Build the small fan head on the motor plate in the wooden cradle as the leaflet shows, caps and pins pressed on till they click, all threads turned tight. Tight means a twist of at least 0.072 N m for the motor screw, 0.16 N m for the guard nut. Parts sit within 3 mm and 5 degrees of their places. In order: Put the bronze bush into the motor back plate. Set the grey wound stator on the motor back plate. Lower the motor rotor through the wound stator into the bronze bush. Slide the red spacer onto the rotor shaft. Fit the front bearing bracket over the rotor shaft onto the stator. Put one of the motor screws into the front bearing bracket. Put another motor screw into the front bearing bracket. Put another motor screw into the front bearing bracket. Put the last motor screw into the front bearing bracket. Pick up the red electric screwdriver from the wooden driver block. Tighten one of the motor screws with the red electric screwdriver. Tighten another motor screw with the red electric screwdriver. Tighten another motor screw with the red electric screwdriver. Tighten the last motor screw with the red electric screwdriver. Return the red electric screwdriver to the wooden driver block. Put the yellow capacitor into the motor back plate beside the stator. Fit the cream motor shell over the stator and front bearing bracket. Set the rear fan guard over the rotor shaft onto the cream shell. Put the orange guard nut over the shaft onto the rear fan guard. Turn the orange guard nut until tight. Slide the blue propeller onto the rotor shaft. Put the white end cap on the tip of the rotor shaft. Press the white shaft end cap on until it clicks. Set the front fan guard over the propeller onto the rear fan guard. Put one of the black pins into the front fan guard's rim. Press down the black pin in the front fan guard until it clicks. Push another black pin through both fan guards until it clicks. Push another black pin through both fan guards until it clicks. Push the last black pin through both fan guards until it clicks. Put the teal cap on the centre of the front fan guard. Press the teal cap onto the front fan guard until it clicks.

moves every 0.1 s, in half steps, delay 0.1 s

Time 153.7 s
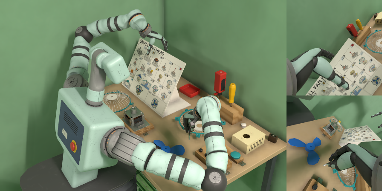C533 R537724525500600499449500586001t513532604i520546605m505546605e552711442 L512676621500600500408500461080t513510603i518411604m503410605e421655630

R401488569502490501500e524508595
R401488569504490501500
R401490567504490501500
R401490567502490501500
R401488567502490501500e492498619
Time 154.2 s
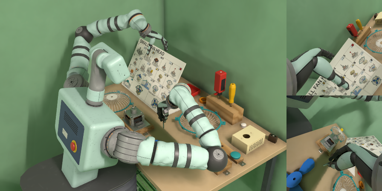C533 R513722542500600500442500581001t513532604i520546605m505546605e557711463 L512677621500600500408500461080t513510603i518411604m503410605e421655630

R399488566503490503500
R399490566503490503500
R404490565502490501500
R417492557502490501500e461494597
R430494546504492501500e463504575
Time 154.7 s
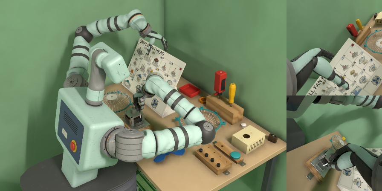C533 R485720562500600500434500575001t513532605i520546605m505546605e550706500 L512677622500600500408500461080t513510603i518411604m503410605e421655630

R454506528e475512543
R478514512e484520518
R491510502t499504499i500498499m500499500
hold
hold
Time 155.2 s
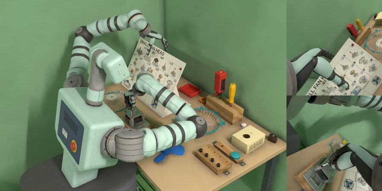C533 R478722566499600501432499574001t513533605i520546605m505546605e546708507 L512677622500600500408500461080t513510603i518411604m503410605e421655630

hold
hold
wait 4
R501498496
hold
hold
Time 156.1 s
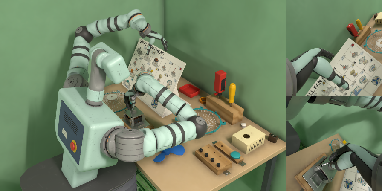C533 R479723566499600501432499574001t512533605i520546605m505547606e546709506 L512677622501600500408500461080t513510603i518411604m503410605e421655630

hold
R499500496501500498500
R500502494504500495500
R500502494
R499502496503500497500
hold
